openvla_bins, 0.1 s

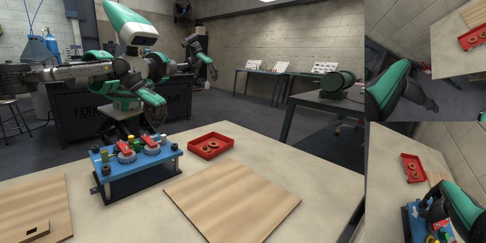R -95 6 647, -3 93 36, 100 5 -5, 9, tips 15 30 124, 16 62 125, 7 45 63, -10 43 55, -22 42 51. L 126 -249 1005, -2 93 36, -84 -21 50, 96, tips 15 12 123, 21 -106 124, 4 -106 125, -13 -107 122, -28 -104 102. Base. Camera 383, 3 -93 -36

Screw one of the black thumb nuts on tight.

127 126 125 128 103 118 0 128 128 128 128 128 128 128 128 128 128 128 128 128 128 128 128 128 128 128 128 128 255 128 128 128 128 128 128 128 128 128 128 128 128 128 128 128 128 128 128
